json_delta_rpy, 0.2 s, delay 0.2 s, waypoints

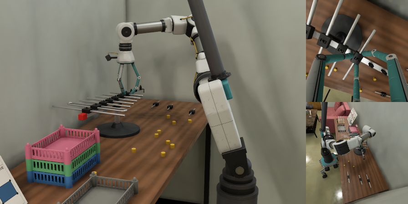R 513 -350 164, 0 0 -100, -31 -95 0, 28, tips 0 -17 196, 20 10 198, -20 9 198. Base. Camera 140 1525 597, 13 -96 -24, -99 -13 0

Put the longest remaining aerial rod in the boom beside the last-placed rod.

{"arm": {"position": {"x": -0.1, "y": 0.2, "z": -1.3}, "rotation": {"roll": 0.0, "pitch": 0.0, "yaw": -0.2}, "grip": 0.04, "thumb": {"thumb_x": 0.0, "thumb_y": 3.0, "thumb_z": -0.5}, "index": {"index_x": -9.4, "index_y": -3.0, "index_z": -2.5}, "middle": {"middle_x": 9.6, "middle_y": -2.8, "middle_z": -2.5}}, "base": {"forward": -0.1, "left": -0.1, "turn_left": 0.0}}
